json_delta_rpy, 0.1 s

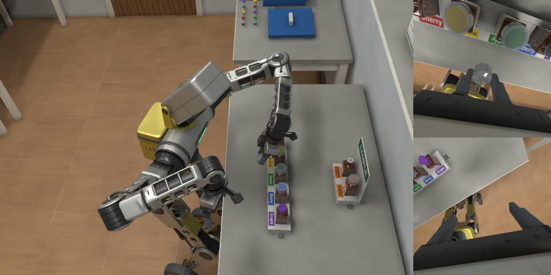R 281 -290 326, 0 0 -100, 0 -100 0, 110. L 316 85 140, -29 -10 -95, 34 -94 -1, 38. Base. Camera 588 -893 1469, -30 58 -76, 92 37 -8

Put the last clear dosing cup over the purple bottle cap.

{"left": {"position": {"x": 15.9, "y": -21.0, "z": 4.7}, "grip": 0.33}}
